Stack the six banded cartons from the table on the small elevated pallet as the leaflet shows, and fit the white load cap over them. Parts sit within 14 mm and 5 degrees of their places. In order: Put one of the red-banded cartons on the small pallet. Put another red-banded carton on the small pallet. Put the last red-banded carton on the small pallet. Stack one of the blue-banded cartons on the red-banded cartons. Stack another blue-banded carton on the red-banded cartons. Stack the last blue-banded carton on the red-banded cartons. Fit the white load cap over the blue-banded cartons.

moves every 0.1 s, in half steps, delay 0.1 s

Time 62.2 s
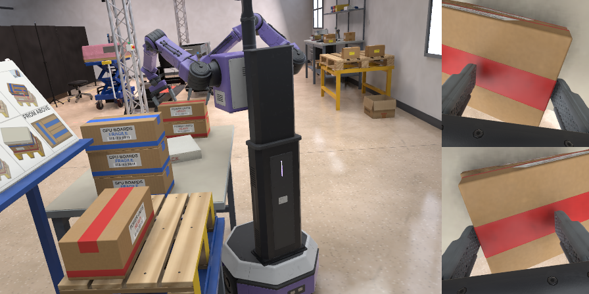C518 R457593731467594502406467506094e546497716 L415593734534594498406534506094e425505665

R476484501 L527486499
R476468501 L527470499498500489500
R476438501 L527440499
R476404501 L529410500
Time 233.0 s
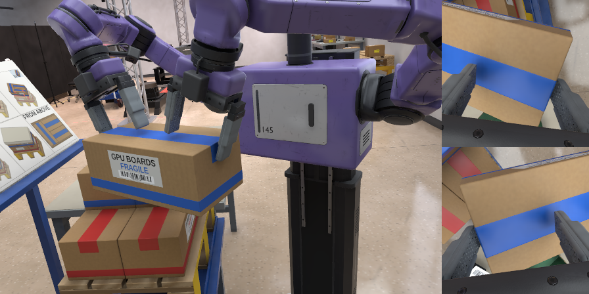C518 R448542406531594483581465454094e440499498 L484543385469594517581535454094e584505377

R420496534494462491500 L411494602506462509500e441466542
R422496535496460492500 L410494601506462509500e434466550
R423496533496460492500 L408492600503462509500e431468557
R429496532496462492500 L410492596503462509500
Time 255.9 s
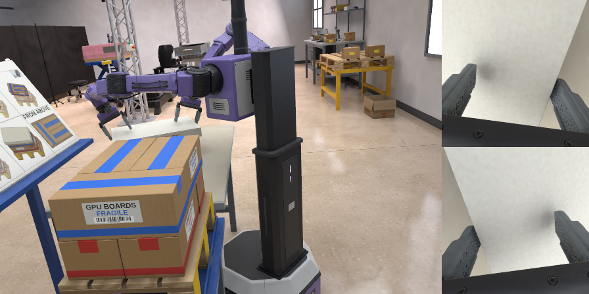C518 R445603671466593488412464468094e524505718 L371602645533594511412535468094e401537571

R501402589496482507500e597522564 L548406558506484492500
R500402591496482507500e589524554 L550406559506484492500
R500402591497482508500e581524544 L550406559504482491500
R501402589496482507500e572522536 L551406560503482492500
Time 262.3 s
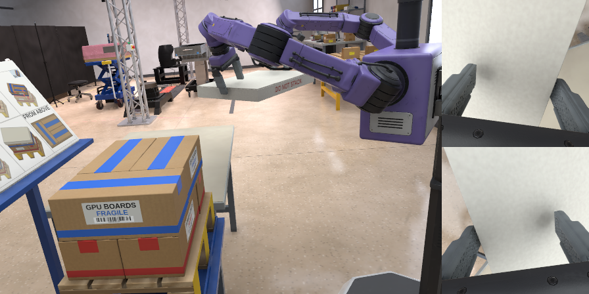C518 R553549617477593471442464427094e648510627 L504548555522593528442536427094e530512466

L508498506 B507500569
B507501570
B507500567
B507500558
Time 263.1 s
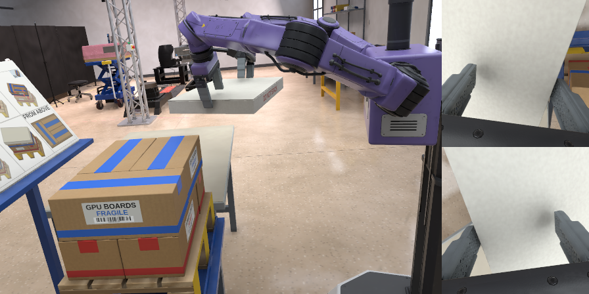C518 R519548586487593467466464413094e607510624 L491549513513593534466536413094e543512436

B503500524
R497498483 L508498517 B504500543
L504500508 B506500557
B507500566
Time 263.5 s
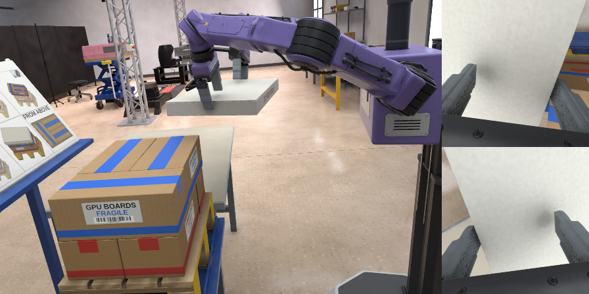C518 R510548574490593465476464410094e594510620 L490548498509593534475536410094e549512427

L506498509 B508501570
B508501569
B507500562
B506500551
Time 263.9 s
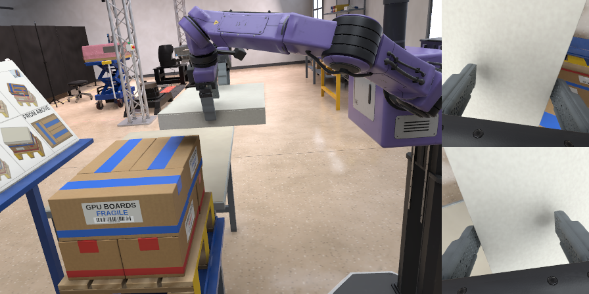C518 R497548547498593464494464407094e569510610 L491549469502593536494536407094e564512411

L505498518 B504500537
L504498519 B502500520
hold
R506496492 L502496526
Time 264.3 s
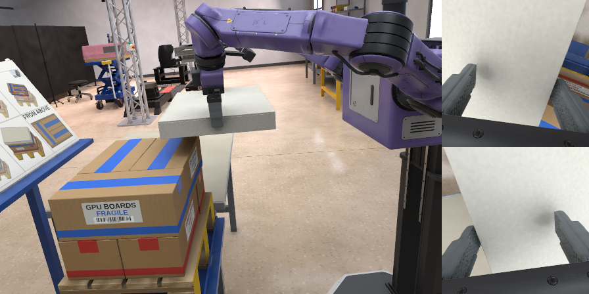C518 R493548537500593464501464407094e561510604 L494549458500593536500536407094e570512406

hold
L501498520
hold
hold
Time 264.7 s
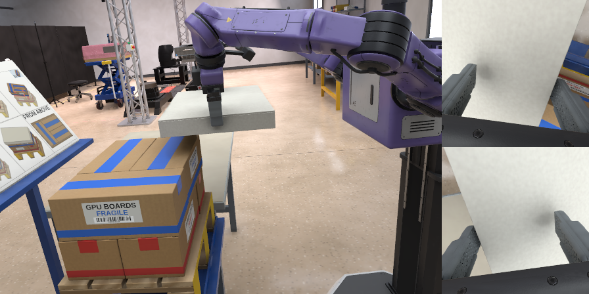C518 R493548538500593464500464407094e562510605 L493548459500593536500536407094e570511407

hold
hold
hold
hold
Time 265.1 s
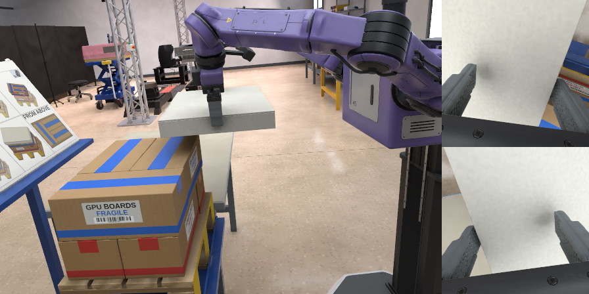C518 R493548538500593464500464407094e562510605 L493548459500593536500536407094e570511407

hold
B505500500
B515500499
B529500499
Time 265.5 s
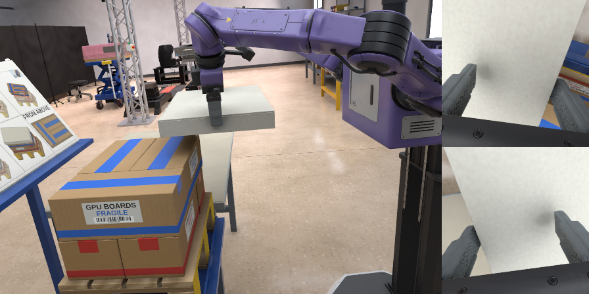C518 R492548538499593464500464407094e559510605 L492548459499593536500536407094e567511407

L493504517 B542500499
B553500499
B560500498
B563500497
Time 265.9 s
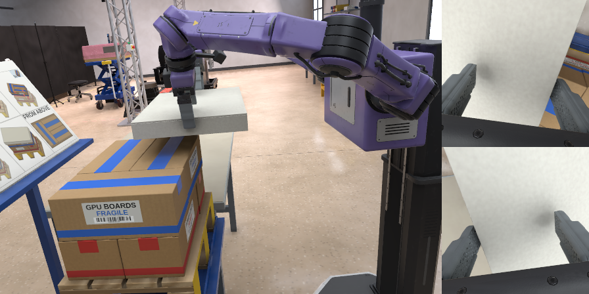C518 R470548538500593464500464407094e539510604 L470549459500593536500536407094e546511406

B563500497
B560500497
B554500497
B544500497
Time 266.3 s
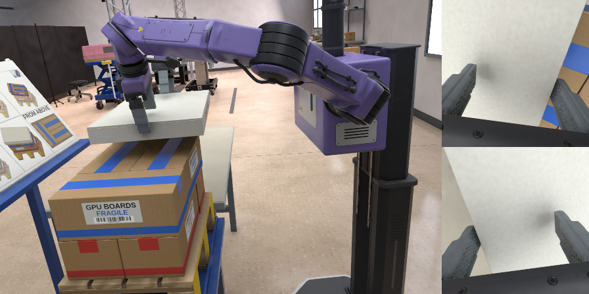C518 R445549538500593464499464407094e515510604 L444549459501593536499536407094e520511405

B532500499
B517500500
hold
hold
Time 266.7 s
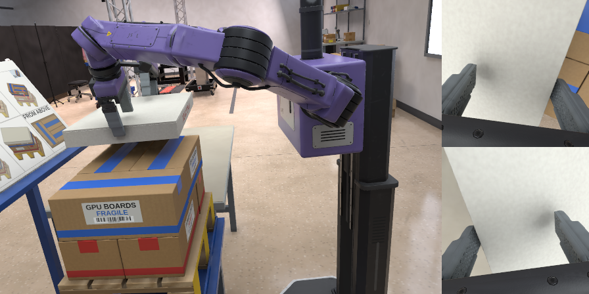C518 R436549538500593464499464407094e506510603 L435549459501593536499536407094e511511405

hold
hold
hold
hold
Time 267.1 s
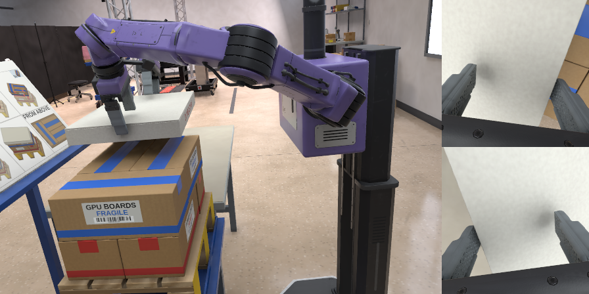C518 R437549538499593464499464407094e506510604 L436549459501593536499536407094e511511405

hold
hold
hold
hold
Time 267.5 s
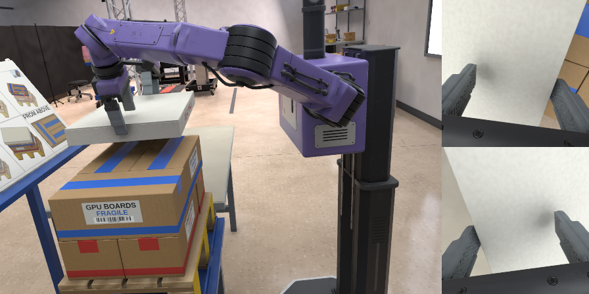C518 R437548538499593464499464407094e506510604 L436548459500593536499536407094e511511405

R502498475 L503500507507502500500
R506498461493500500500 L503498495
R512496438 L507498471
R517496413493502500500 L506496447507504500500
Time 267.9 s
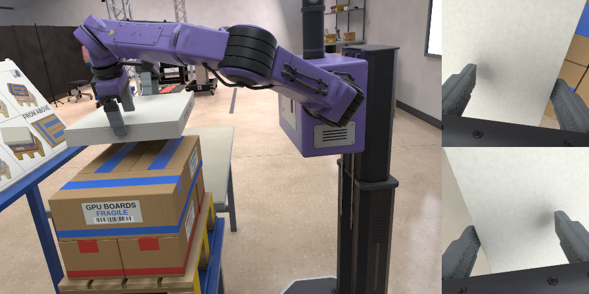C518 R437548535499593464499464407094e506509602 L436549456501593536498536407094e512512404

R519496388493502500500 L510498420
R522498368493504500500e477488444 L508498400507506500500e523522458
R524498355493504500500e475488433 L511498390507506500500
R526498352491504499500e475490426 L509498384507506500500
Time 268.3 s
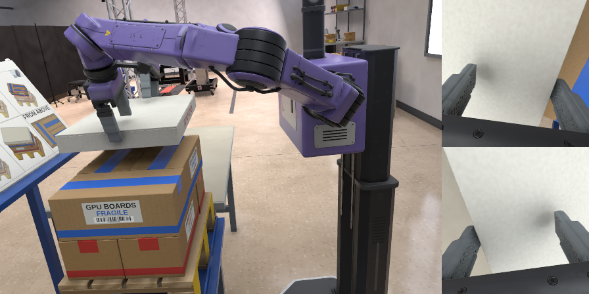C518 R440548519498594465497465407094e503506594 L437549440501593536496536407094e516514398

R526496352490504501500e478488421 L511498385507506500500
R525498356490504501500e481492420 L509498391507506500500
R522506373 L508506407507506500500
R518518392491502499500 L508518426
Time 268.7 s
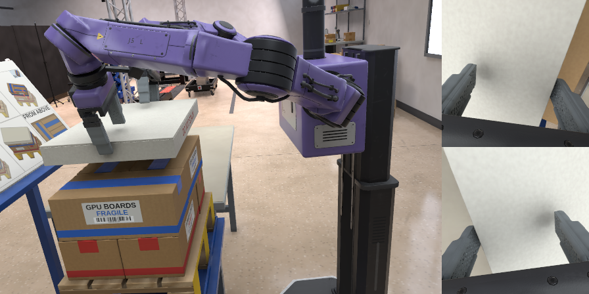C518 R443549499497593464494464407094e500504581 L438549420502593536494536407094e519517394

R514538421491502499500 L505540456
R511554447 L502554479
R508556467 L501556498
R505546477 L501544510507502500500
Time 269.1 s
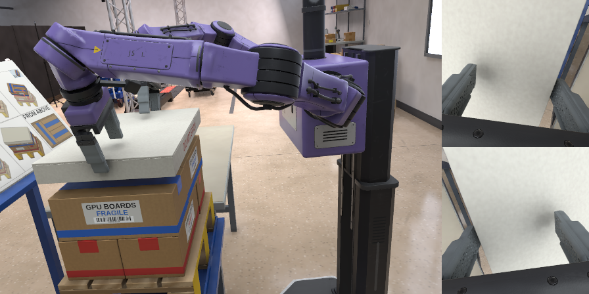C518 R444556490498593464493464407094e498506576 L439556412503593536493536407094e520520391

R504526483 L502528516
R505512484
hold
hold
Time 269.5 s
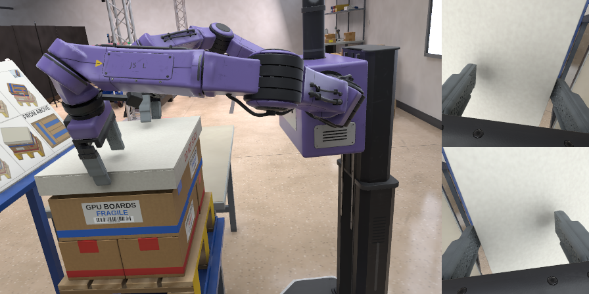C518 R444560490497593464493464407094e498506576 L439560412503593536493536407094e520521390

L501498517
hold
R503494485 L501494517
R504488486 L500488519
R503484488 L500484519
hold
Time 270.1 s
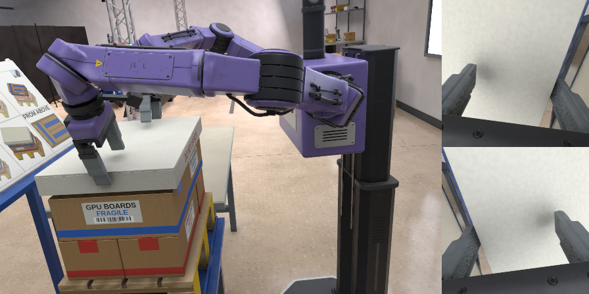C518 R445559490498593464493464407094e498506576 L439559412503593535493536407094e520521390

R503494488 L501494520
R504506486e494510508 L500504519
R503516485e492514509 L501516517
R504524483e492516509 L501526517
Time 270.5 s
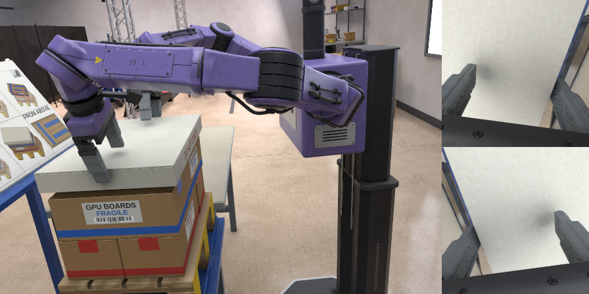C518 R445559490497593464493464407094e498507576 L439559412503593535493536407094e520521390

R503530485e493516507 L501532517
R505534484e493516507 L501536517
R504536486e493516507 L501536517
R504536486e491516506 L501536517
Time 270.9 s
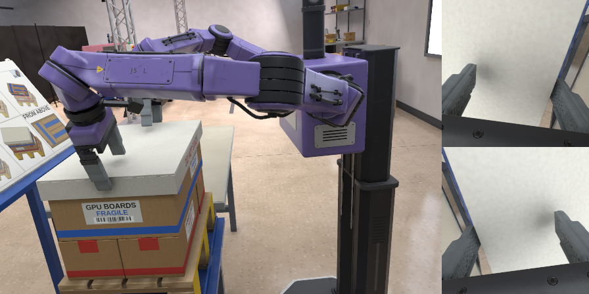C518 R445564490498593464493464407094e497508577 L439564412503593536493536407094e521523389

R503536485e492516504 L501534517
R503532485e492516504 L501532517
R503526485e492516504 L501526517507502500500
R503516485 L501518517
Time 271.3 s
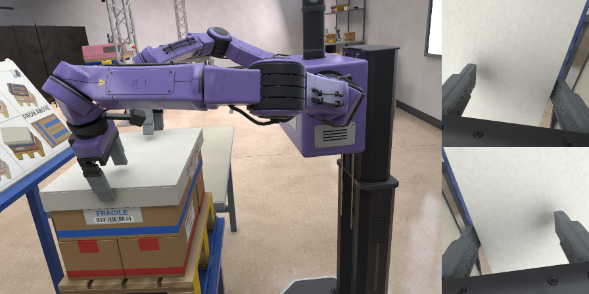C518 R445570490498593464493464407094e496510577 L439570412503593536493536407094e521525388

R504510486 L502512518
hold
hold
R503498485
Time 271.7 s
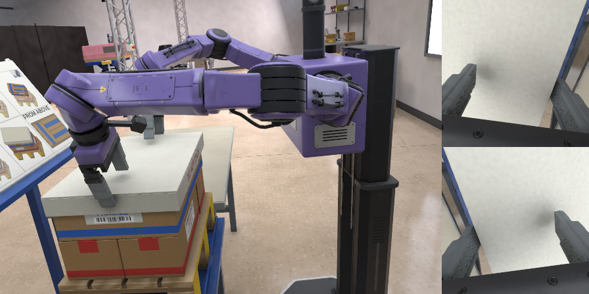C518 R445572490497593464493464407094e495511577 L439572412503593535493536407094e521526388

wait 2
R503498485 L500500519
R503500485 L500502519
R504502486 L500504519
R503504485 L501504517
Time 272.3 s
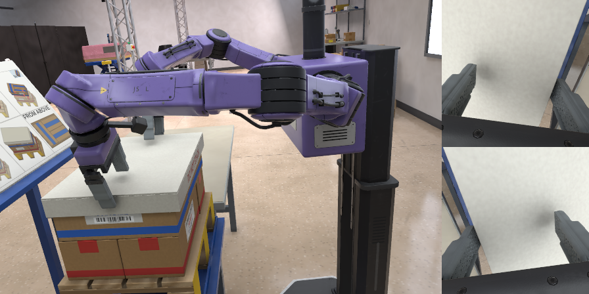C518 R445572490498593464493464407094e495511577 L439572412503594535493535407094e521526388

hold
R503500485 L501502517
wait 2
R504500493 L501502510
R504500501 L499502502
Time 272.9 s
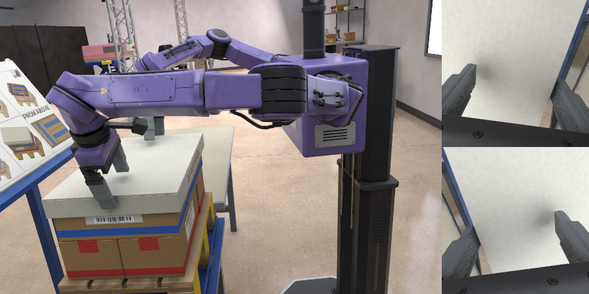C518 R445573490497593464493464407094e495511577 L439573412503594535493535407094e521526387

R505498511 L498500492
R504496519 L497496483
R501480520 L499480483
R500460514 L499458487e497494505
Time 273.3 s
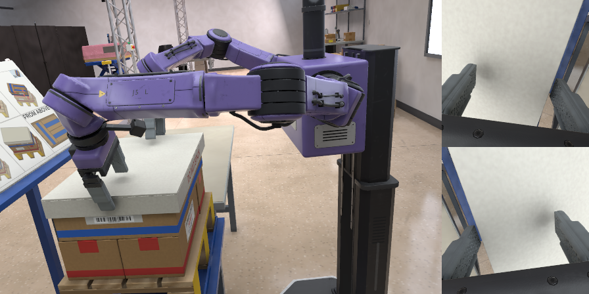C518 R445572492497592461493461408094e496511581 L438572410503592538493538408094e521526388

R501428506 L501428496e495482511
R503404502 L503406499e489472517
R506388506 L507390504
R512388515e524464504 L514388512
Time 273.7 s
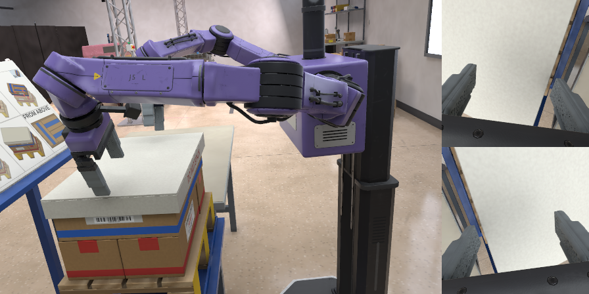C518 R445559493497592461493461408094e498507581 L439559409503592539492539408094e520522390

R524404533e528468526 L528402523
R538424551500498500500e533474548 L543424536500498500500
R552452573500496500500e540482574 L561452550500496500500
R563474587500494500500e546492593 L574474558
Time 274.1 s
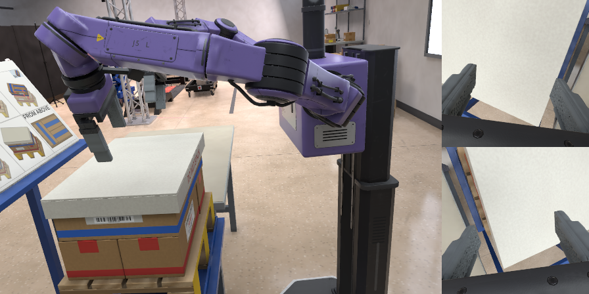C518 R450546500497592461494461408094e504502587 L444546414502592538493538408094e524517389

R568490597500494500500e553502602 L584490565501494498500
R571498600e557508602 L586496566
R565500593501494498500e555514594 L581500563501496498500
R559502582e549516578 L572500555501496498500
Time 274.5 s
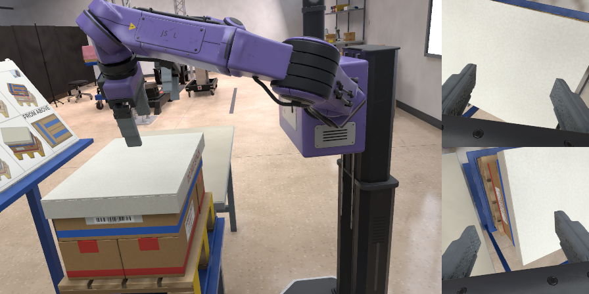C518 R461544515498592460497460408094e512503604 L457544424501592538496538408094e534518383

R545502563 L555502541
R531504544 L538502530
R518504524501498498500 L521502516
hold
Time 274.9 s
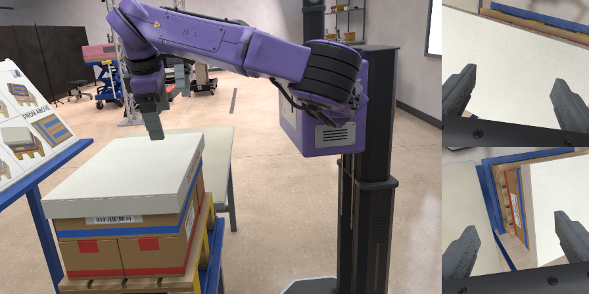C518 R467544524499592460498460408094e518505612 L465544430501592538497538408094e538520380

hold
hold
hold
hold
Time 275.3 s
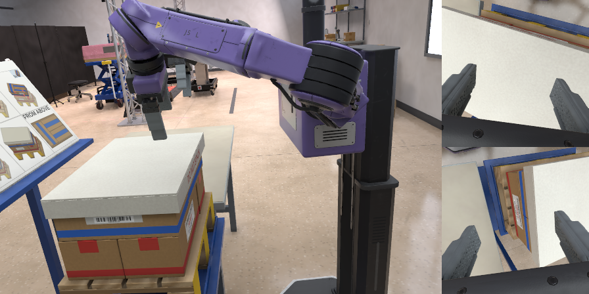C518 R467544524499592461498461408094e518505612 L465545430502592539497539408094e539520380

hold
hold
hold
hold
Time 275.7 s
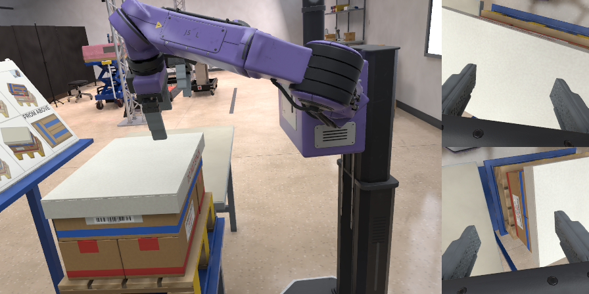C518 R467545524499592461498461408094e518505612 L465545430502592539497539408094e539520380

done
